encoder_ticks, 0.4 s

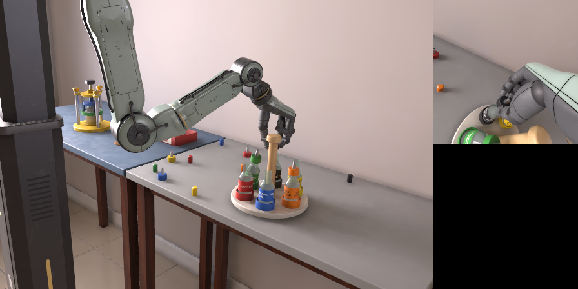R joints 10 3 116 3 -80 -3, 580 -56 162, 3 1 -100, 99 -10 3, 21, tips 20 36 148, 31 75 150, 8 76 150, -13 52 68. Torso joints 744. Base. Camera -277 -937 561, 56 77 -32, 82 -58 4
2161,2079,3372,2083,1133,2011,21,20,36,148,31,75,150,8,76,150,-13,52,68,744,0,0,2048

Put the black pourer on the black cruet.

2170,2081,3364,2074,1137,2016,6,24,69,135,28,59,144,7,59,142,-13,52,68,744,0,0,2048
